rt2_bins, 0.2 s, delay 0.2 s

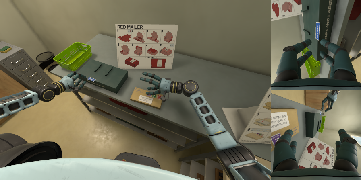R 508 21 920, 19 94 -27, -3 28 96, 112, tips 19 -68 130, 19 66 131, -19 66 131, -19 -66 131. L 505 426 885, 86 -21 -47, -45 10 -88, 22, tips 19 19 131, 19 -19 131, -19 -19 131, -19 19 131. Base. Head 10 54. Camera 123 14 1395, 57 10 -81, 18 -98 0

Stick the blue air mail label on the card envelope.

0 129 128 128 128 128 128 0 128 128 128 128 128 128 128 128 128 128 128 128 128 128 128 128 128 128 204 128 128 128 128 128 128 128 128 128 128 128 128 128 128 128 128 128
